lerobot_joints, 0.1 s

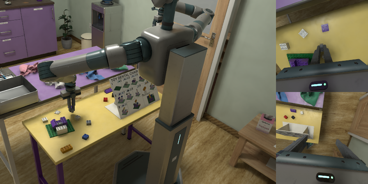R joints 106 76 -89 124 -78 101 -131, 444 -421 466, 0 0 -100, 0 -100 0, 128. L joints 67 53 -108 101 66 -58 51, 506 348 47, 0 0 -100, -11 -99 0, 14. Torso joints 823. Base. Camera -763 1055 1134, 57 -62 -54, -69 -72 9
{"right_j1.pos": 105.8, "right_j2.pos": 76.0, "right_j3.pos": -89.4, "right_j4.pos": 123.8, "right_j5.pos": -77.9, "right_j6.pos": 101.0, "right_j7.pos": -131.0, "right_grip.pos": 100, "left_j1.pos": 66.5, "left_j2.pos": 53.2, "left_j3.pos": -107.9, "left_j4.pos": 100.5, "left_j5.pos": 66.0, "left_j6.pos": -57.7, "left_j7.pos": 50.5, "left_grip.pos": 11, "t1.pos": 823.0, "forward.pos": 0.0, "left.pos": 0.0, "turn_left.pos": 0.0}

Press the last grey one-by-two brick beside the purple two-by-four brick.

{"right_j1.pos": 105.7, "right_j2.pos": 76.0, "right_j3.pos": -89.4, "right_j4.pos": 123.8, "right_j5.pos": -77.9, "right_j6.pos": 101.0, "right_j7.pos": -131.0, "right_grip.pos": 100, "left_j1.pos": 66.9, "left_j2.pos": 58.9, "left_j3.pos": -105.1, "left_j4.pos": 103.6, "left_j5.pos": 67.7, "left_j6.pos": -60.0, "left_j7.pos": 67.8, "left_grip.pos": 0, "t1.pos": 823.1, "forward.pos": 0.0, "left.pos": 0.0, "turn_left.pos": 0.0}
